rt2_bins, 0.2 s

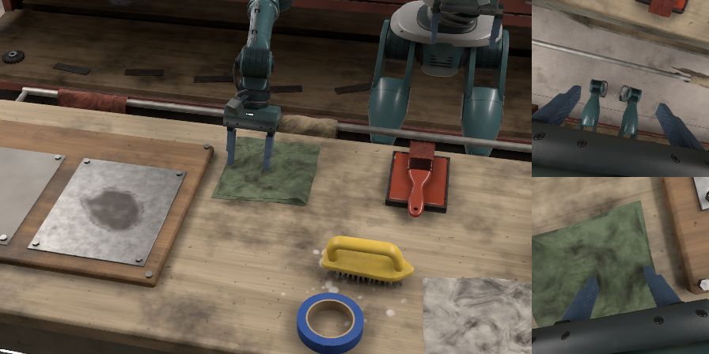R 686 -384 877, 40 -1 -91, -1 -100 1, 67. L 416 25 1058, 0 0 -100, 0 -100 0, 110. Camera 1872 -55 1902, -73 -18 -66, -22 98 -2

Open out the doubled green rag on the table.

0 128 122 127 128 128 128 100 128 128 128 128 128 128 0
